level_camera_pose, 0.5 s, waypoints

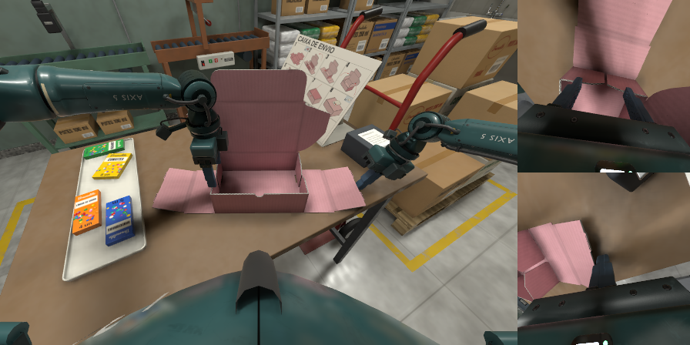R 296 432 374, -38 93 0, 93 38 2, 0. L -116 365 363, 0 100 -1, -1 1 100, 75. Base. Head 0 46. Camera 450, 0 71 70, 100 0 0
R574608343462593500593538502000 L471591341500600499499501600075 B500500500 E500500

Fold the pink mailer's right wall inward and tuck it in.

R568606344439579499579561501012 L471595341500600500499500600075
